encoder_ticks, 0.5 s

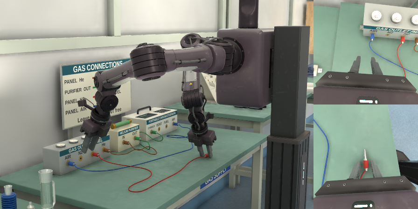R joints 95 -6 -135 113 -68 0 117, 270 -119 756, -2 -43 -90, -100 5 0, 31. L joints 96 77 -112 109 -51 -16 -64, 514 368 865, 43 -1 -90, -1 -100 0, 31. Torso joints 701. Base. Camera -528 1592 1307, 51 -84 -17, -85 -52 0
3130,1983,511,3333,1274,2045,3383,31,3141,2929,773,3287,1467,1864,1321,31,701,0,0,2048

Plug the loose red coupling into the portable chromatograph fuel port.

3131,1984,512,3334,1273,2046,3384,0,3141,2929,773,3287,1467,1864,1321,31,701,0,0,2048
